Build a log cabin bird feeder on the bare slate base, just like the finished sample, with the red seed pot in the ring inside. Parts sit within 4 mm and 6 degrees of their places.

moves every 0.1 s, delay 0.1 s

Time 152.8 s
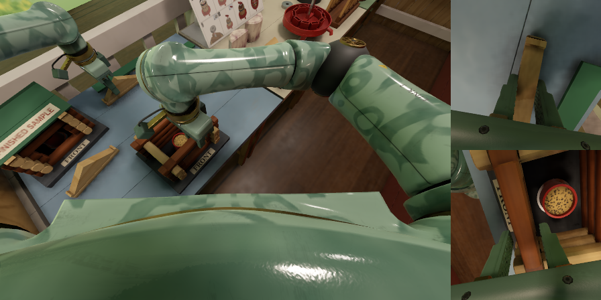C567 R480599301500600500423500563036e551553313 L397615359500600500420500561022e387539291

R502492500 L503492498500502500500
R503479500 L508479496500505500500
R512470503500501500500 L516469492500509500500
R527469506500502500500e525477506 L525466488500515500500
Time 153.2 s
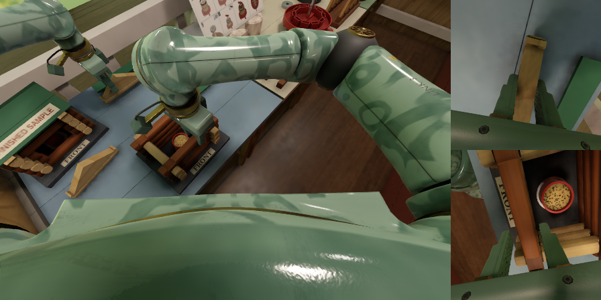C567 R483591302500600500423499564036e554546314 L400608357500600500425500566022e385535289

R539474509500503500500e538482504 L531468486500519500500
R547480512500503500500e546485501 L534471485499520500500
R549486513500503499500e549489497 L533474484499519500500
R551489513499503499500e551492493 L533475484499520500500
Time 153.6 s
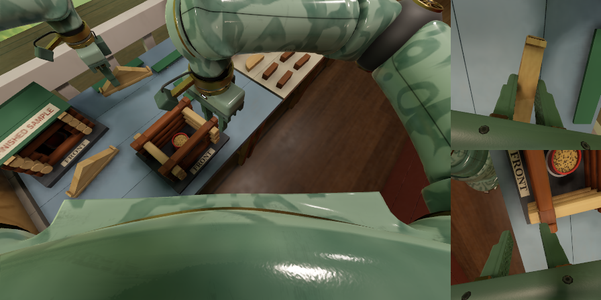C567 R500582306499600501426499567036e572540315 L413596351499600500446499584022e383529287

R551491513499504499500e551494489 L533475485499520500500
R551494512500504499500e549497486 L533477485499520500500
R551496513500504499500e548499482 L533477485500520500500
R551497513500503499500e547501479 L533479484500520499500
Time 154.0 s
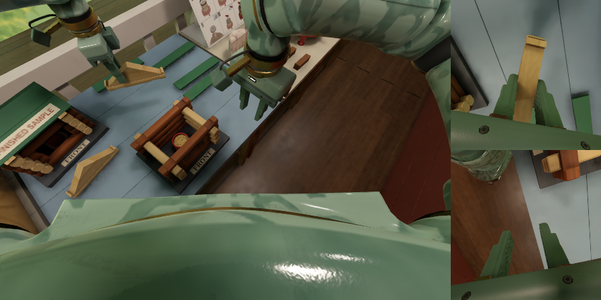C567 R524579312499600500430499571036e593539308 L429585345499600501476499597022e384524288

R551499513500503499500e546503475 L533480484499520499500
R551502513500504499500e542505473 L532482485499520500500
R547505512499504499500 L533486485499520500500
R539507509 L533493485500519500500
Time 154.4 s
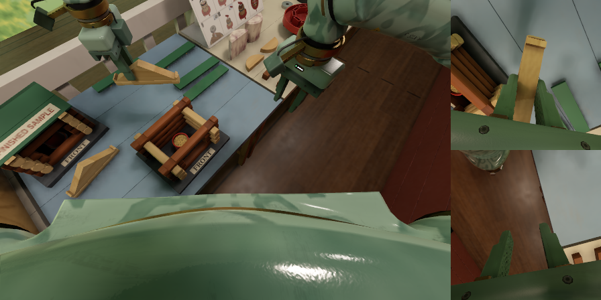C567 R543580317499600500433499574036e611541298 L441579339499600500502500600022e388520291

R525506506500501499500 L532499485500519500500
R511503503 L532502485500520499500e514497511
L532503485499520499500e515500512
L532504485499520500500e516503513
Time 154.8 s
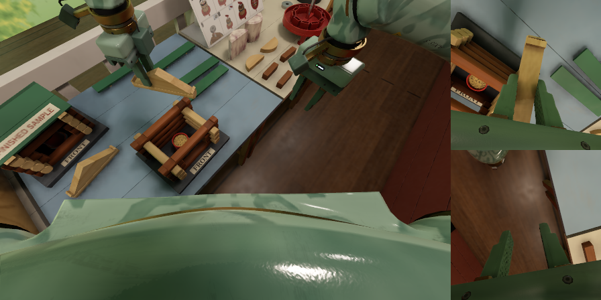C567 R549582319500600500434500575036e615542293 L457580332499600500534501594022e394520296

L532505485500519500500e517504513
L532506485500519499500e519503513
L529507486500518499500e518505512
L524509488500515499500
